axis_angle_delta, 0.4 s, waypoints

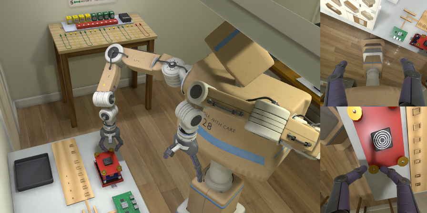R 203 -493 916, 0 0 -100, 73 -68 0, 31, tips 0 -24 146, 0 23 147. L 284 -21 1233, 0 0 -100, 0 -100 0, 126, tips 0 75 146, 0 -74 147. Base. Camera 925 390 2095, -60 -50 -62, -66 75 5

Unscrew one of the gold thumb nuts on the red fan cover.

right position: 0.0 0.0 0.0; rotation: 0.19 -0.97 -0.15 0.3; gripper: 2.4; thumb: 0.0 0.5 0.0; index: 0.0 -0.6 0.0
left position: 0.0 0.0 0.0; rotation: -0.36 -0.93 -0.09 0.1
base: 0.0 0.0 0.0
